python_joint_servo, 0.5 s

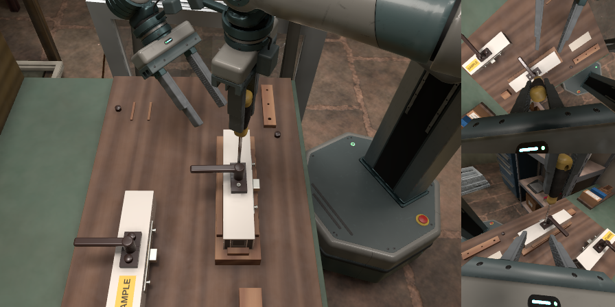R joints 103 30 -110 74 -27 68 97, 662 -47 181, -26 70 -67, 94 34 0, 60. L joints 118 17 -107 80 -62 87 3, 649 58 261, -1 0 -100, -82 -57 1, 33. Torso joints 637. Base. Camera 905 453 790, -30 -51 -80, -87 49 2
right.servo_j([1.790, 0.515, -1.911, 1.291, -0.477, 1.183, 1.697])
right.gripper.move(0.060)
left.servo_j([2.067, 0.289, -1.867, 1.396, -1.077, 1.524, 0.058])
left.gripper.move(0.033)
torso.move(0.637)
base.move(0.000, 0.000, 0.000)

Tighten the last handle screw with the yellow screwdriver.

left.servo_j([2.189, 0.237, -2.081, 1.395, -0.914, 1.393, 1.344])
left.gripper.move(0.023)
